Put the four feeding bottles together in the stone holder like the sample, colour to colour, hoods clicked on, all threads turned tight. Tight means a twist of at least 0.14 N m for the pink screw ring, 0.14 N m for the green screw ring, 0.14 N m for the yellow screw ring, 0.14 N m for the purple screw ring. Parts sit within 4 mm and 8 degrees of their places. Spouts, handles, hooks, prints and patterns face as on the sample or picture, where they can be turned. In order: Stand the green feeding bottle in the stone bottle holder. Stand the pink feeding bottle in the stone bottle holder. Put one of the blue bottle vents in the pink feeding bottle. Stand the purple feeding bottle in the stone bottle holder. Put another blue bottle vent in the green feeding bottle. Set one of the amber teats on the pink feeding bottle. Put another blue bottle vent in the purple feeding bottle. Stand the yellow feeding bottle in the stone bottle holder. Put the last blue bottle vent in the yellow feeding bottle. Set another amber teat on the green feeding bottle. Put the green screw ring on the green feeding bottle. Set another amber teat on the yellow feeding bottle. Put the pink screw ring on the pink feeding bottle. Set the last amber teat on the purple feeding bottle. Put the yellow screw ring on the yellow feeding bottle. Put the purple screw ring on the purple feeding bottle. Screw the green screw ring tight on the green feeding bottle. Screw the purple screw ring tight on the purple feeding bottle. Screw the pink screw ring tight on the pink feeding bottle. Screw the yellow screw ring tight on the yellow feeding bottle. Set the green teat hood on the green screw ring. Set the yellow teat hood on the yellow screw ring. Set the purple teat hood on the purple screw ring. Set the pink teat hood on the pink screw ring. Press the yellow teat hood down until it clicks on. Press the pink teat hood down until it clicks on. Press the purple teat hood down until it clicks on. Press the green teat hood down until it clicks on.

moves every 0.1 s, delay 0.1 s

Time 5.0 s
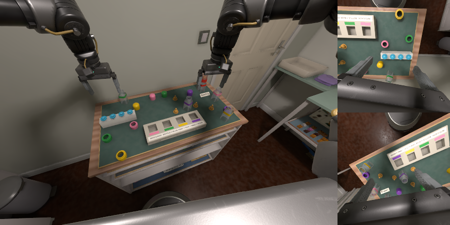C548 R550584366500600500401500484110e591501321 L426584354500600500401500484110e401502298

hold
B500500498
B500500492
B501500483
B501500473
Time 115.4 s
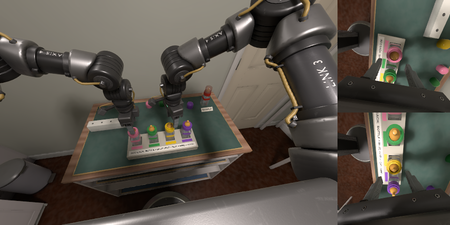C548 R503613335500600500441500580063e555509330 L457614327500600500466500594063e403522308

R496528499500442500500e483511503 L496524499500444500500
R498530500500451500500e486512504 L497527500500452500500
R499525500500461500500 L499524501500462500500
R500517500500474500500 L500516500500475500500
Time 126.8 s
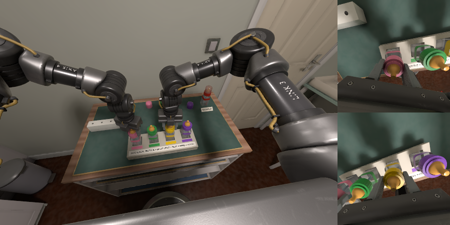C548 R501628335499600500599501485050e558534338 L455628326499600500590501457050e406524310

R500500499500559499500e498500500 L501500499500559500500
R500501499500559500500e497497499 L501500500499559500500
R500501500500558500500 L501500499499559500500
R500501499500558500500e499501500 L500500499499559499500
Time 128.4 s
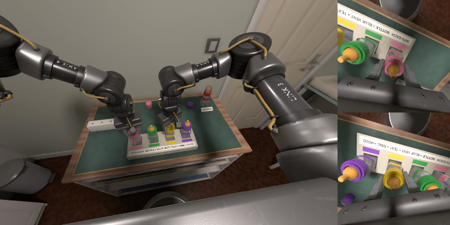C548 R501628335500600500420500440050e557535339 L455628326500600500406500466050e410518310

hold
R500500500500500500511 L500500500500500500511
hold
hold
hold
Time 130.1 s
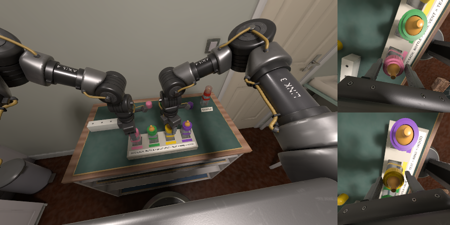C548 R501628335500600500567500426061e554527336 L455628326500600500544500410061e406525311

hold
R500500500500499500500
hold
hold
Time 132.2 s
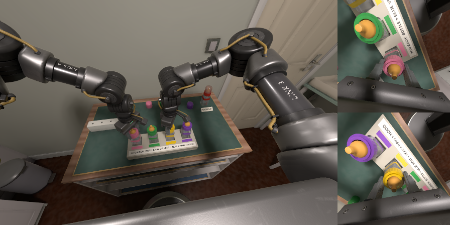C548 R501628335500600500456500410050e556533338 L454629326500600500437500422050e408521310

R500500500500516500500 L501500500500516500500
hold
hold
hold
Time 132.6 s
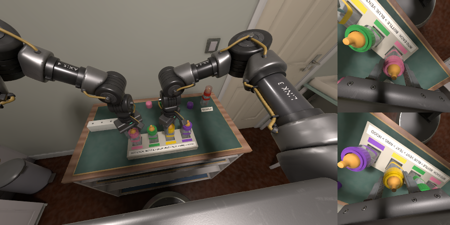C548 R501628335500600500441500419050e557534338 L455629326500600500425500434050e409521310

hold
R500500500500502500515 L500500500501502500515
hold
hold
hold
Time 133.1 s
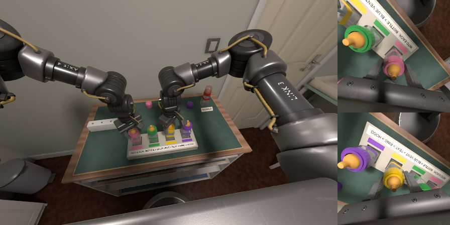C548 R501628335500600500440500420065e557534338 L455629326500600500424500435065e409521310

L500499500
R500494499 L500494500
R500485500 L500487500
R500471503500496500500 L499476502500498499500e497480491
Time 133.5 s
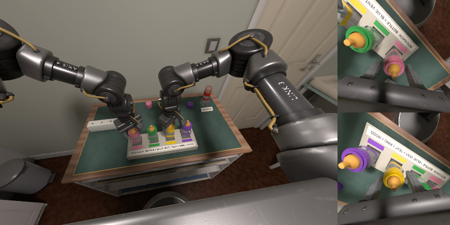C548 R501626335500600500440500420065e557532338 L455627326500600500423500436065e409519309

R499459508499492499500 L497468506499495499500
R497460518498481497500e489459487 L492471516499489499500
R495470530497470494500e473461484 L487483528499481499500
R494489545497457491500e458476485 L481500541498473498500
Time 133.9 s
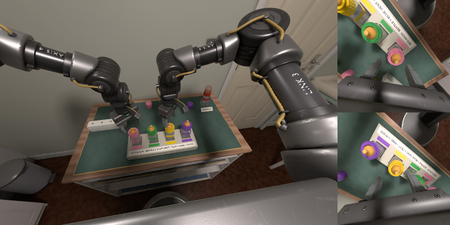C548 R500613342504600498459500409065e553519334 L452617332501600500433500426065e406513306

R491504555498449489500 L476515552498466498500
R491520560500444488500 L474526556498464498500
R491527562502443488500e446531495 L476531556500464498500e497545514
R491532563505443489500e457543499 L477532555500464497500e500548514
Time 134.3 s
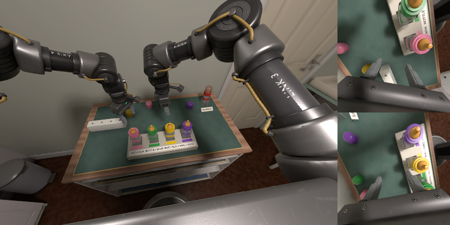C548 R497617363518598505528500404065e533522329 L443624352505600498473500404065e405524310

R491533563507442490500e470551503 L477533554500463497500
R489534564509442491500e485551505 L476532554501464498500
R488534564510442492500e498548507 L478532552501465498500
R486534563512443495500e510548510 L481527546502470498500
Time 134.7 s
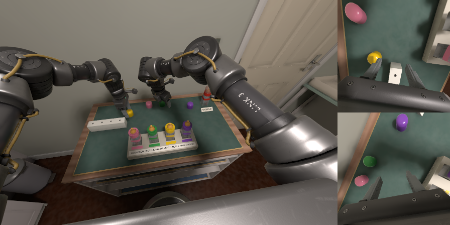C548 R492629387516594529587500450065e525541331 L433636372508600501521499402065e411542316

R486532560513445497500e519544511 L485522538502476499500
R488528553512452499500e521539511 L489515527502483500500
R489523544510460500500e516533505 L494510518501489500500
R492517531508471501500e513527504 L497505509501494500500
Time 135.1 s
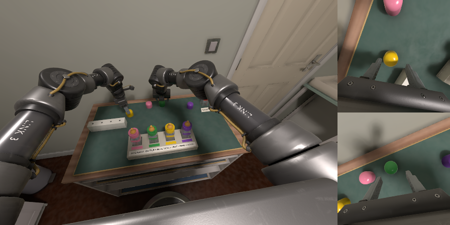C548 R486640408494589545599500513065e530556333 L428643384509599504545500411065e421554319

R494511519505481501500
R497505509503490501500
R499503503
hold
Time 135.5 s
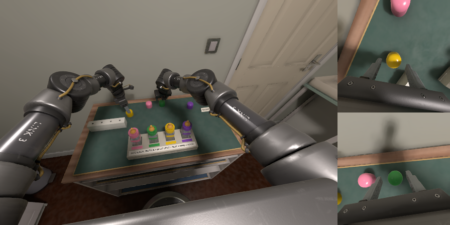C548 R485642413485587548595500531065e532560334 L428644385509599505547500412065e423556319

R500501500
hold
hold
hold
hold
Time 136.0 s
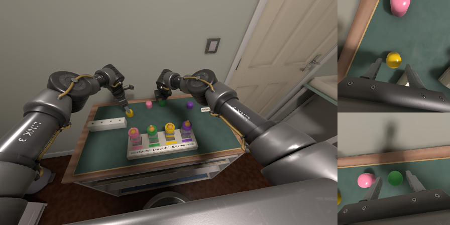C548 R485643413485587548595500531065e532561334 L428644385509599505547501412065e422555319

hold
R500504500
R500509500
R500516500
R500521500
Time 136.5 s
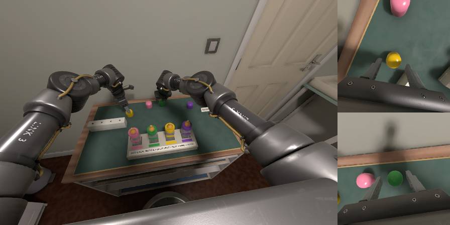C548 R485646413485587548595500531065e531563333 L428644385509599505547501412065e422555319

R500521500
R500518500
R500511500
R500508499
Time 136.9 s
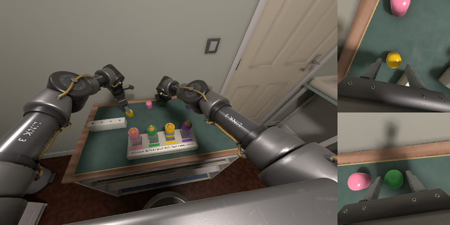C548 R485653413485587548595500531065e527570331 L428644385509599505547501412065e422555319

hold
hold
hold
R500500500500499500478
hold
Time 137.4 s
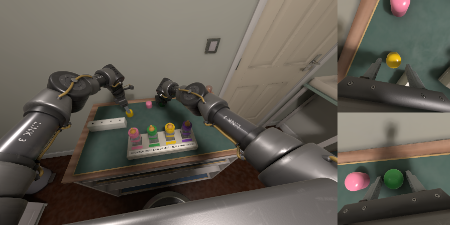C548 R485654413485587548595500531065e527571330 L428644385509599505547501412065e422555319

hold
hold
R500499500
R500493498500500500494
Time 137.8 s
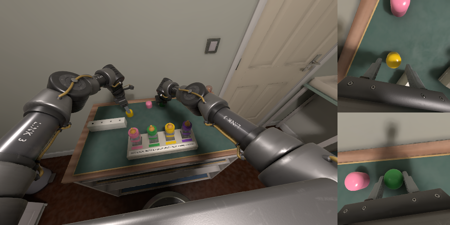C548 R485654413484587548595500531048e527571330 L428644385509599505547501412065e422555319

R500485495
R499475484e530468517 L500499500
R498468471e537463518 L500499500
R495463457
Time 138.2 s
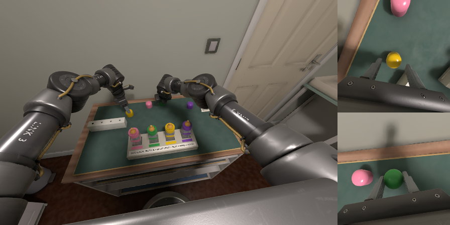C548 R485646408485586548595500531048e537561336 L428644385509599505547500412065e423555319

R494462447
R494464442499500500500
R494464440
R494464440
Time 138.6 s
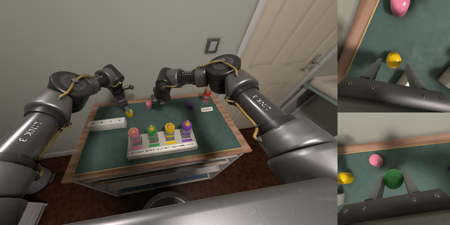C548 R483632387484586548595500531048e548547339 L428644385509599505547500412065e423556319

R494464440e500467497
R493465440e493461493
R493465440e487461491
R493465440e482454486
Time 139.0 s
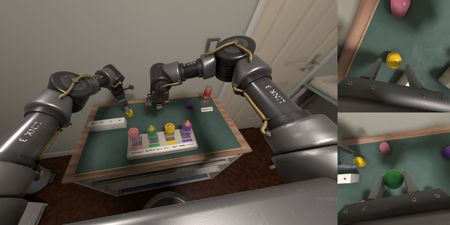C548 R480618364484586548595500532048e547533337 L428643385509599505547500412065e423555319

R494466441e476448480
R495471443e472447475
R495479446e471455474
R496492454e473473479
